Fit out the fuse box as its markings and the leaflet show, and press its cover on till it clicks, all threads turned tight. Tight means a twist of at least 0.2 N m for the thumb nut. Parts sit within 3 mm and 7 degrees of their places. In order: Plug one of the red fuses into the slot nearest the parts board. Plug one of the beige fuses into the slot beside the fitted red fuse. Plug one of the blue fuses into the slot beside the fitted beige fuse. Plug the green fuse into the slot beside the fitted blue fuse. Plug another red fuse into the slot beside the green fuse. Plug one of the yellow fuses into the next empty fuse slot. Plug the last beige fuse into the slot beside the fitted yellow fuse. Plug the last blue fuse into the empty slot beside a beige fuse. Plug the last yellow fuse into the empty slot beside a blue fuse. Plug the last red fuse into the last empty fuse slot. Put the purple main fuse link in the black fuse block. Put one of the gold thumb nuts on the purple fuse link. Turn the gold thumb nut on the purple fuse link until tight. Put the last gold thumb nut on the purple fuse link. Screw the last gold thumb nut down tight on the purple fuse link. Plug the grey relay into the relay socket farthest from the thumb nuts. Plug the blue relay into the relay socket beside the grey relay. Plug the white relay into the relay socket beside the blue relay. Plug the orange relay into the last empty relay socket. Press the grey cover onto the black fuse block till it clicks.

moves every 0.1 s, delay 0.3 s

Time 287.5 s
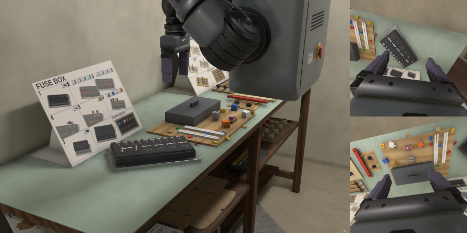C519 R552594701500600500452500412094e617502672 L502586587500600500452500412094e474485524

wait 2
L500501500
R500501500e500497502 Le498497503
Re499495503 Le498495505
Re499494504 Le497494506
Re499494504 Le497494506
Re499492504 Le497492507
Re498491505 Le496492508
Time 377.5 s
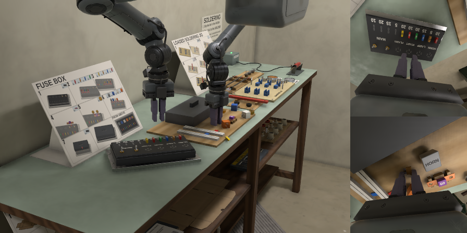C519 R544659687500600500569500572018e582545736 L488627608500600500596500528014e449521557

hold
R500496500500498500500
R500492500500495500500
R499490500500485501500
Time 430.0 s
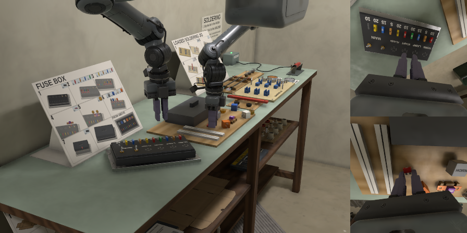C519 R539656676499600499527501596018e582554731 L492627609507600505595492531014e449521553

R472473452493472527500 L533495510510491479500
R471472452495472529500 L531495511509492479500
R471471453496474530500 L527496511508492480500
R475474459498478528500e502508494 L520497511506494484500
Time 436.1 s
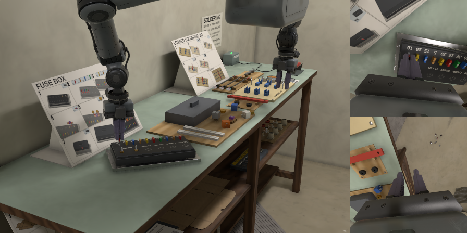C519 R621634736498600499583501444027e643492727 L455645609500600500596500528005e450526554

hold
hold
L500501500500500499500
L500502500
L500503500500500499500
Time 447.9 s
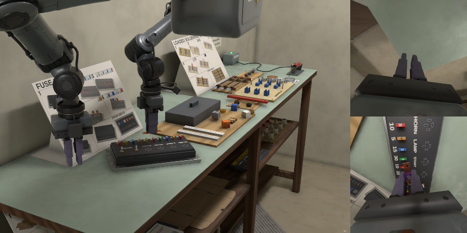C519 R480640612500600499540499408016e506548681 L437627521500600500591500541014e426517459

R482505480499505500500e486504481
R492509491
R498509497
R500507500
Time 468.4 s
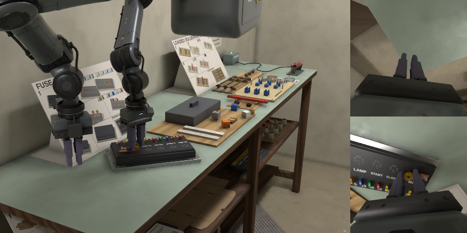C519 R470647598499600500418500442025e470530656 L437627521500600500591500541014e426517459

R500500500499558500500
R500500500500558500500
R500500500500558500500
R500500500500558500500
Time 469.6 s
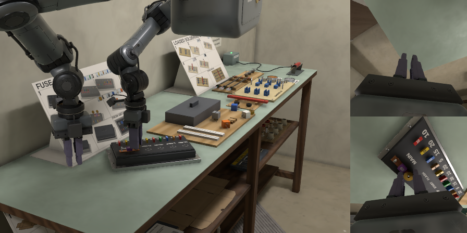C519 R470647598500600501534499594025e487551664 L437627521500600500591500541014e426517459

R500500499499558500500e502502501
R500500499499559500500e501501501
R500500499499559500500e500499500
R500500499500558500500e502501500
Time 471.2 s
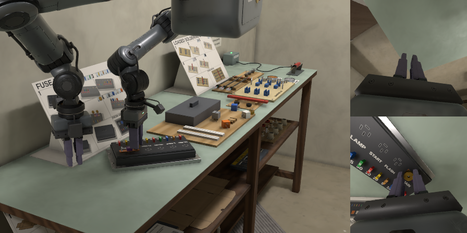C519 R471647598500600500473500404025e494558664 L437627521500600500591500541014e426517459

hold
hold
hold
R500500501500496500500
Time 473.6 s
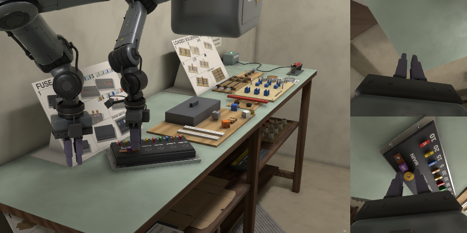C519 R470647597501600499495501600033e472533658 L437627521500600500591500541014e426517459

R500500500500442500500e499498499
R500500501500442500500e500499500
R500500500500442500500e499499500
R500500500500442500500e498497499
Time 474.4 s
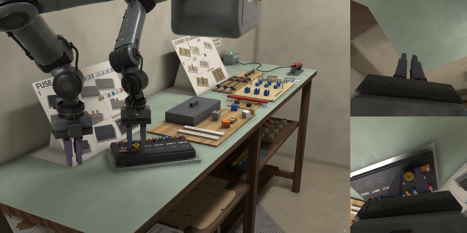C519 R471647597500600500403500476033e471532657 L437627521500600500591500541014e426517459

hold
hold
hold
R500500500500504500500
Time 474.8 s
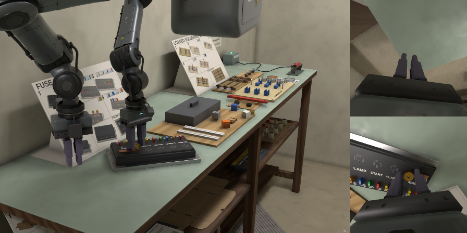C519 R471647597500600499428500430025e468527654 L437627521500600500591500541014e426517459

R500500500500525500500e509513509
R500500500500547500500e519526517
R500500500500556500500
R500500500500558500500
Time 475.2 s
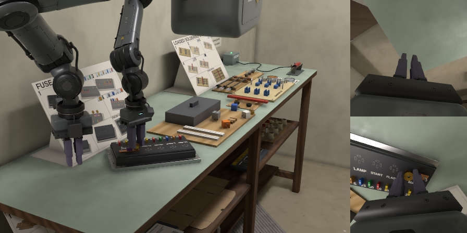C519 R471647597500600499427500432025e469527654 L437627521500600500591500541014e426517459

R500500500500558500500
R500500500500558499500
R501500500500558499500
R501500500500558500500
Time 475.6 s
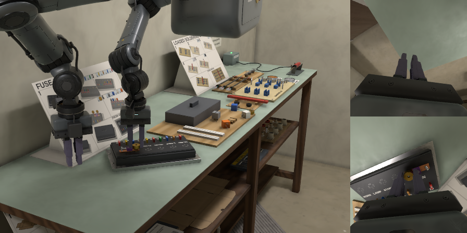C519 R470647597500600500401500515025e477539661 L437627521500600500591500541014e426517459

R501500500500558500500e510511504
R501500500500558500500
R501500499500559499500
R501500499499559499500
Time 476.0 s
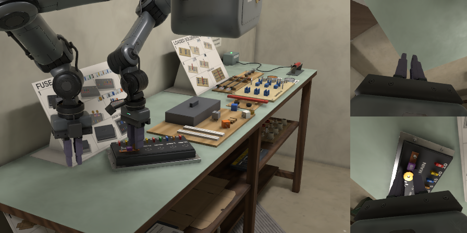C519 R470647598500600500439500580025e482545663 L437627521500600500591500541014e426517459

R501500499499558500500e512512502
R501500499500558500500
R501500499500558500500
R501500498499558499500e509509500
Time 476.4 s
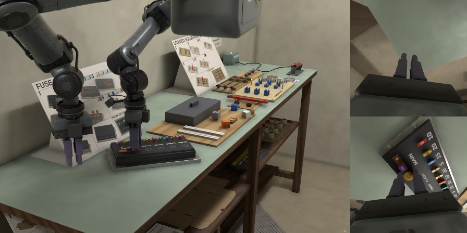C519 R470647598501600500524500597025e487551664 L437627521500600500591500541014e426517459

R501500498499558499500e501500501
R500500498499558500500e500500500
R500500498500558500500e500500500
R500500498500558499500e501502499
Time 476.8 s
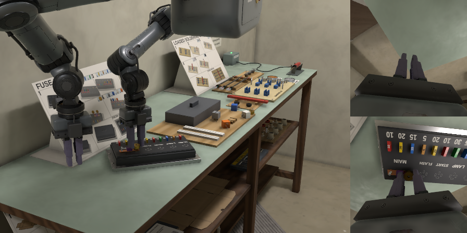C519 R470647598500600499590500543025e492555665 L437627521500600500591500541014e426517459

R500500498499558499500e500500500
R500499498499558500500e501501501
R499499498499559500500e499498500
R499499498499559500500
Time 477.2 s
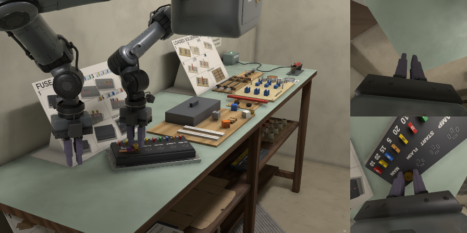C519 R471647598500600500585500448025e492555665 L437627521500600500591500541014e426517459

R499499499499558500500e507507499
R499499499499554500500
R499499499499534500500
R499499499500512500500
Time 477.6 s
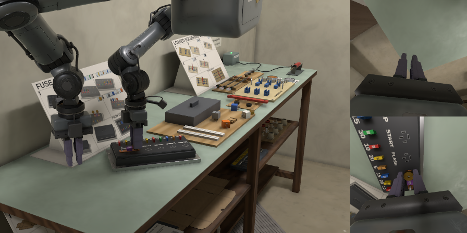C519 R471647598500600500513500401025e494557665 L437627521500600500591500541014e426517459

hold
hold
R499499499499500500510
R499499499499500500508
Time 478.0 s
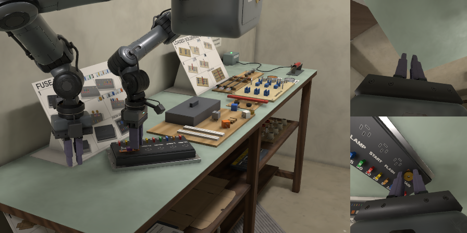C519 R471647598500600500473500404025e495559664 L437627521500600500591500541014e426517459

hold
hold
hold
hold
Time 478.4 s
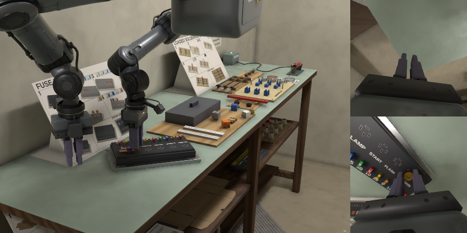C519 R471647598500600499472499404025e495559664 L437627521500600500591500541014e426517459

R501501501501495500500
R501501501501475500500
R500500500500454500500
R500499500500444500500e487486502
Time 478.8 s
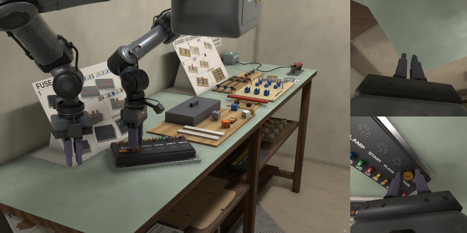C519 R470647597500600499473499404033e495559664 L437627521500600500591500541014e426517459

R500500500500442500500
R500500500500442500500
R501500500500442500500e486485499
R500500500500442500500
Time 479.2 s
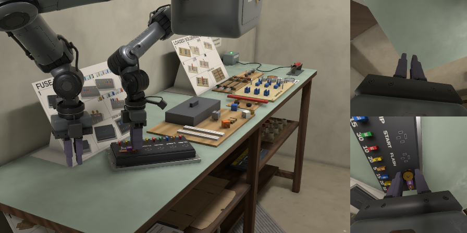C519 R471647597500600500541500409033e492555665 L437627521500600500591500541014e426517459

R499500500501441500500
R500500500501441500500
R500499500500442500500e486483496
R500499501500442500500
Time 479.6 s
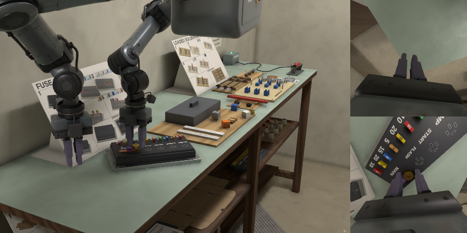C519 R471647597500600500599500485033e484548664 L437627521500600500591500541014e426517459

R500500501500442500500
R501500500500442499500e485483492
R500500500500442500500
R499500500500442500500
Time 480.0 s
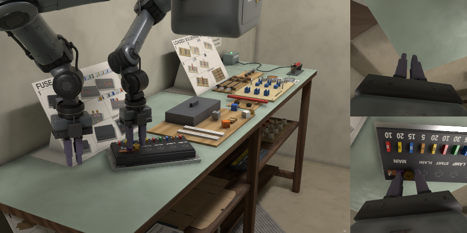C519 R470647598500600500581500558033e480542662 L437627521500600500591500541014e426517459

R501500500500442500500e485481488
R500500500500442500500e491488493
R499499500500442500500e495493496
R501500500500442500500e499498499
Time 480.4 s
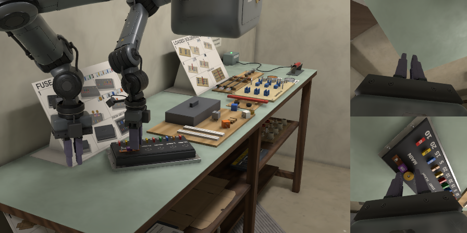C519 R471647598500600501506499600033e474535659 L437627521500600500591500541014e426517459

R500500499500442500500e501501501
R500500500500442500500e499498499
R500500500500442500500e499498500
R500500500500442500500e500500500
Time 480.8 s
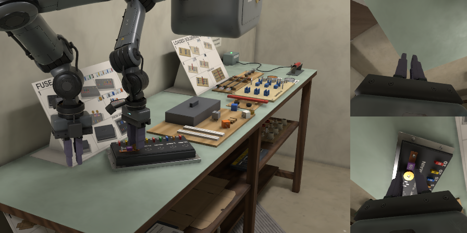C519 R471647597499600500420499560033e471531656 L437627521500600500591500541014e426517459

R500500500500442500500e499498499
R500500500500442500500
R500500500500445500467
R500500500500466500500
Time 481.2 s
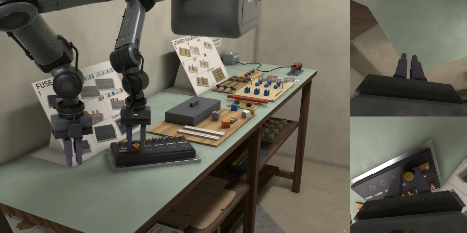C519 R471647597499600500401499487033e471531656 L437627521500600500591500541014e426517459

R500499501500489500500
hold
R500500500500500500500
hold
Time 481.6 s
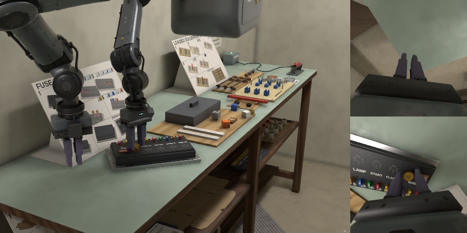C519 R471647597499600499428499431033e468526653 L437627521500600500591500541014e426517459

R500500500500504500500
R500500499500524500500e511516512
R500500499500546500500e519527519
R500500499500557500500
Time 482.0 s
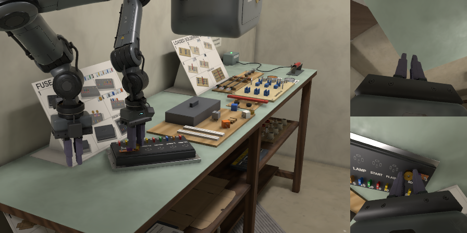C519 R470647598499600499428499431023e468526653 L437627521500600500591500541014e426517459

R500500500500559500500
R500500500499559500500
R500500500499559500500
R500500500500558500500
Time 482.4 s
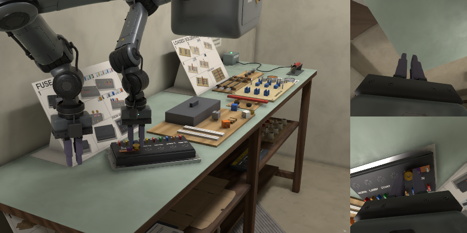C519 R470647598499600501400499503023e475536660 L437627521500600500591500541014e426517459

R500500500500558500500
R500500500500559500500e511513503
R500500500500558500500e509510502
R500500499500558500500
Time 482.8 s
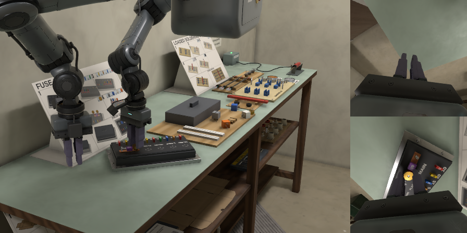C519 R470647598500600501439499580023e481544663 L437627521500600500591500541014e426517459

R500500499500558501500
R500500499500558501500
R500500499499558500500e512512502
R500500499499558500500
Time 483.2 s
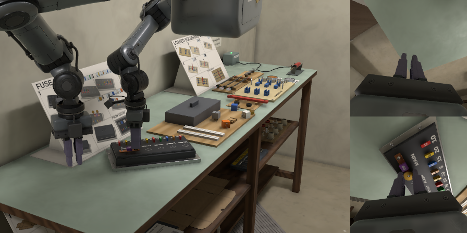C519 R470647598500600501524499597023e486550664 L437627521500600500591500541014e426517459

R500500499499558500500e508507501
R500500499499559500500e500499501
R500500499500559500500e500500501
R500500499500558500500e500500501
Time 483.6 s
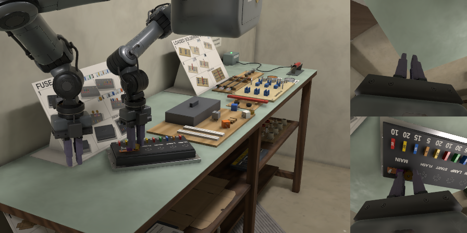C519 R471647598501600501585499553023e490554664 L437627521500600500591500541014e426517459

R500500499500558501500e503502501
R500500499500558501500e501500501
R500500499499558500500e502502501
R500500499499558500500e500500501
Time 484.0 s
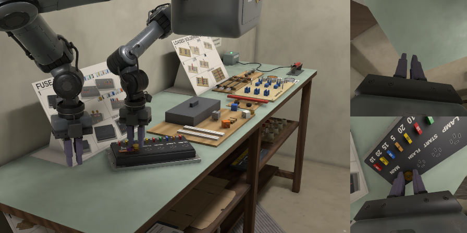C519 R471647598501600500595499468023e491554664 L437627521500600500591500541014e426517459

R500500499499558500500
R500500499499558500500e509508500
R500500499499555500500
R500499499499534500500
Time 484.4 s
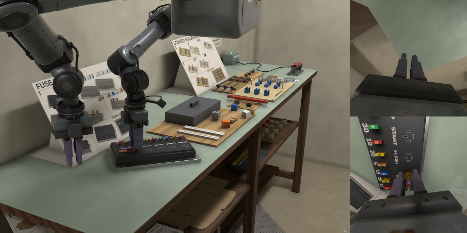C519 R471647598500600500525500403023e492556665 L437627521500600500591500541014e426517459

R500499499499512500500
hold
hold
R500499499500499500510
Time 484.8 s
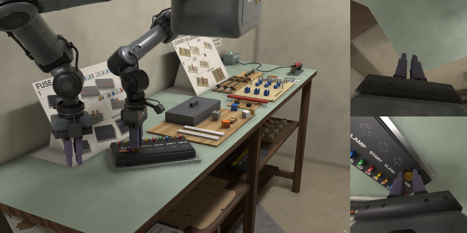C519 R471647598500600500473500404023e495558664 L437627521500600500591500541014e426517459

hold
hold
hold
hold
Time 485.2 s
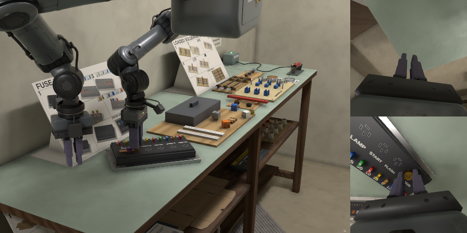C519 R471647598500600500473500404023e495558664 L437627521500600500591500541014e426517459

hold
R499501501500496500500
R500501501500476500500
R500500500500455500500
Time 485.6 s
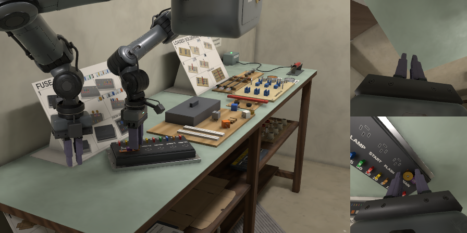C519 R471647597500600500473500404033e494558664 L437627521500600500591500541014e426517459

R500499500500445500500e488486502
R500500500500443500500
R500500500500442500500
R501500500500442500500e487485500
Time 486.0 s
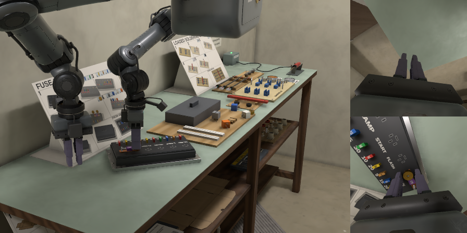C519 R471647597500600500519500402033e493557664 L437627521500600500591500541014e426517459

R501500500500443500500
R500500500500443500500
R500500500500443500500e486484497
R500499500500443500500
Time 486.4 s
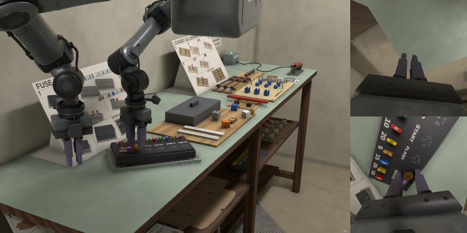C519 R471647597500600500592500461033e486549664 L437627521500600500591500541014e426517459

R500499500500443500500
R500500500500443500500e486484494
R500500500500443500500
R499500500500442500500
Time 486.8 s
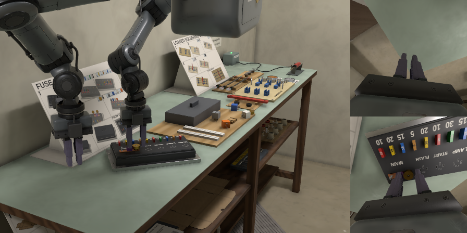C519 R471647597500600500593500536033e481544663 L437627521500600500591500541014e426517459

R500500500500442500500e485481490
R500500500500443500500e489486493
R500500500500443500500e496495497
R501500500500443500500e500500501
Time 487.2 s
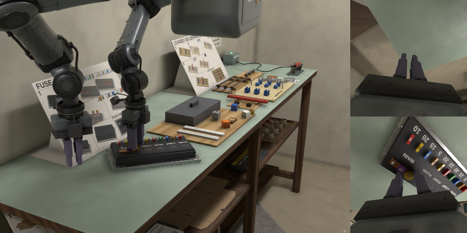C519 R470647597500600500532500595033e475537660 L437627521500600500591500541014e426517459

R500500500500443500500e500499501
R500500501500443500500e499497500
R500500500500443500500e501500502
R500500500500443500500e502502502
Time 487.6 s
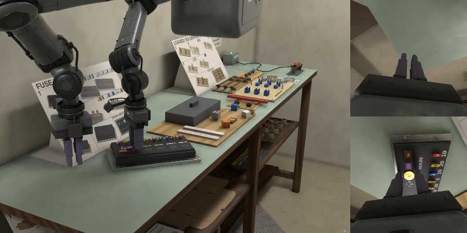C519 R471647597500600500449500586033e472533658 L437627521500600500591500541014e426517459

R500500500500442500500e500500500
R499500500500446500467e501501502
R500500500500467500500
R500500500500489500500
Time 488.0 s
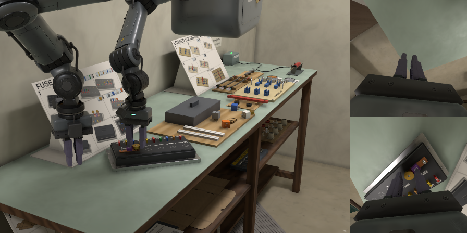C519 R471647598500600500401500516033e473533658 L437627521500600500591500541014e426517459

hold
hold
hold
R500500500500504500500
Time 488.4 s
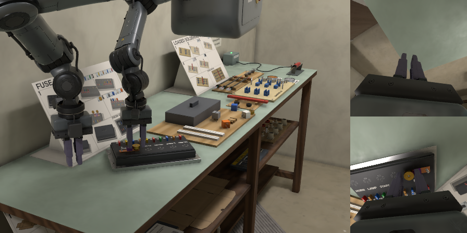C519 R470647598500600500403500476026e472533658 L437627521500600500591500541014e426517459

R500500500500524500500
R500500500500545500500
R500500500500554500500
R500499500499556500500
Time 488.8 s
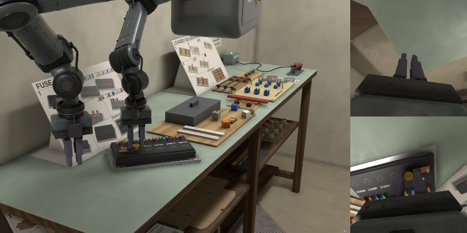C519 R470647598500600500402500483025e473533658 L437627521500600500591500541014e426517459

R500499500499556500500
R500499499500556500500
R500499499500556500500
R500499499500556500500
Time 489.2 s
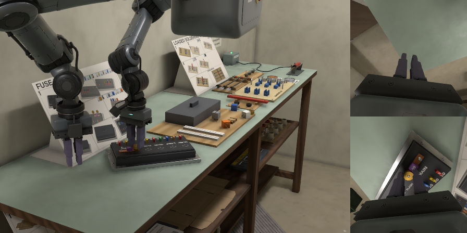C519 R470647598500600500420500560025e478540662 L437627521500600500591500541014e426517459

R500499499500557500500
R500499499499556500500
R500499499499549500500
R500499499500543500500
